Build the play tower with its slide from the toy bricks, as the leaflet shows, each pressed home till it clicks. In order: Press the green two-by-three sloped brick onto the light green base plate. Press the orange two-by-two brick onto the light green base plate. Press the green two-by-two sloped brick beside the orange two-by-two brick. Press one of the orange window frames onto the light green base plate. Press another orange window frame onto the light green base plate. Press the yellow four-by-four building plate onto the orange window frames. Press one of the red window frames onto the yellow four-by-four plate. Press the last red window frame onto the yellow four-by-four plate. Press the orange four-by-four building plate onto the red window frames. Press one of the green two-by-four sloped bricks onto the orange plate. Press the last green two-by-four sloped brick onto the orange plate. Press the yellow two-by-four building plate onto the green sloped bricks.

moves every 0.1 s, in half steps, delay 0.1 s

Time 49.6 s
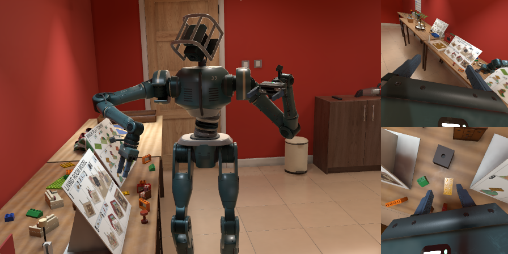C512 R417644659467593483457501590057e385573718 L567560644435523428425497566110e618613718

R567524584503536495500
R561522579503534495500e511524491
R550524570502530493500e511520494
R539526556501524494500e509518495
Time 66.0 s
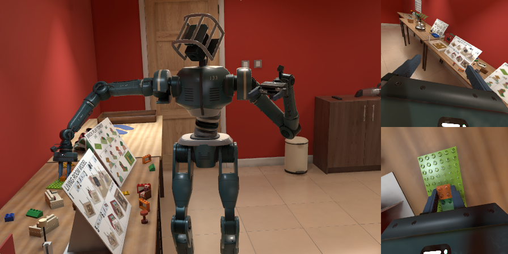C512 R330661703491594468403499523030e376562758 L568560644435522428425497566110e618613719

R501532502502498496500
R501522502
R501512502503498500500
R501510502
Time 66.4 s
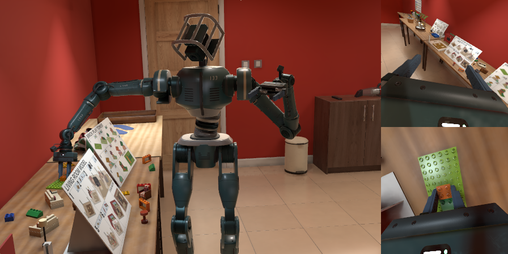C512 R330661703492594467403500523030e376562758 L568561644435522428425497566110e618613718

hold
hold
hold
R501502502
R501494502
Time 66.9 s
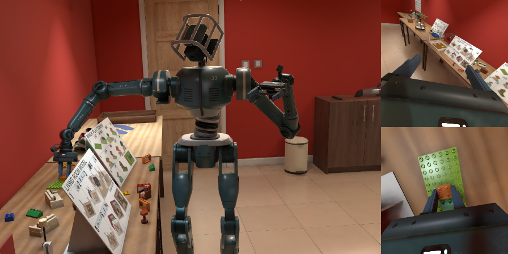C512 R330661703491594467403499523030e376561759 L567560644435522428425497566110e618613718

hold
hold
R500498500
hold
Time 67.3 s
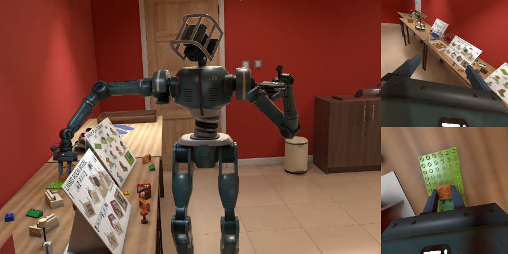C512 R330660703492594468403499522030e376560760 L567560644435523428425497566110e618613718

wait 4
R498500501
hold
R498502501
R500506500
R500510500
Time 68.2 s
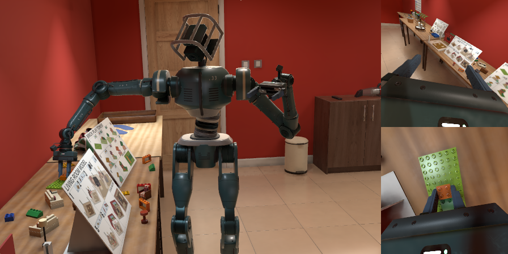C512 R330660703492594468403499522030e376560759 L567560644435523428425497566110e618613718

R500512500
R500514500502500499500
R500524500
R500532500504500499500
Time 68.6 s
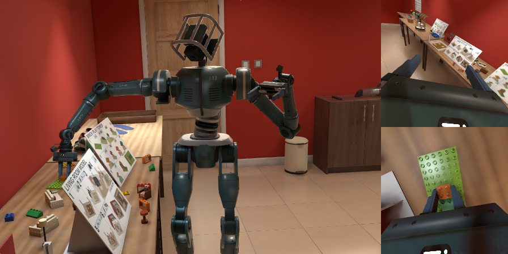C512 R330661703492594468403500523030e376561759 L567560644435522428425497566110e618613718

R501534502504500502500
R501534502503500503500
R501534502503498500500
R502532499503498497500
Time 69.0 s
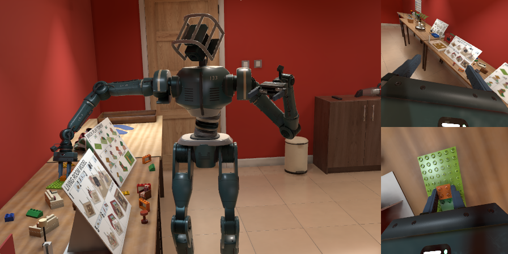C512 R330661703491594466403499523030e376561758 L568560644435522428425497566110e618613718

R502522499
R502512499504498499500
R502508499
hold
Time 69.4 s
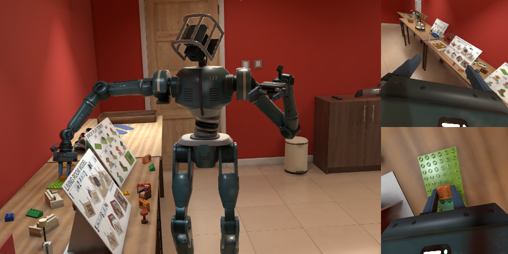C512 R330661703492594467403499522030e376561759 L567560644435522428425497566110e618613718

hold
R500500500
R500494500
R500492500
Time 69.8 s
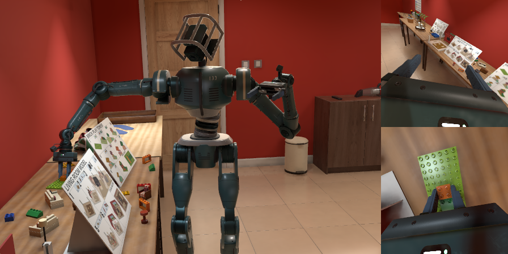C512 R330661703492594468402500522030e376561759 L567560644435523428425497566110e618613718

hold
hold
hold
hold
hold
